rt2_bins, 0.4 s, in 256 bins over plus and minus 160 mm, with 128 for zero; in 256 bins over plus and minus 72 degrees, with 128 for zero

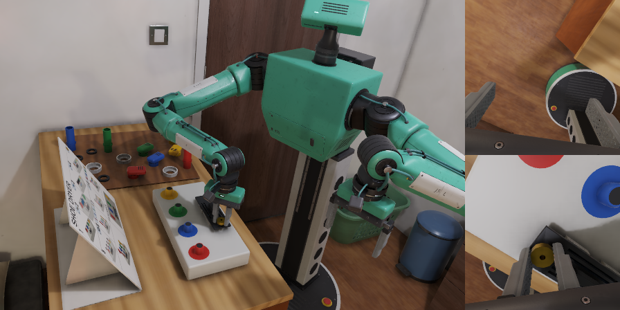R 477 18 91, -1 -1 -100, 44 -90 0, 25. L 454 399 280, 0 0 -100, 0 -100 0, 110. Base. Camera 1152 627 833, -65 -58 -49, -70 70 11

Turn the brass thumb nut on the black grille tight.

0 128 128 128 128 127 43 208 128 128 128 128 128 128 0 128 128 128
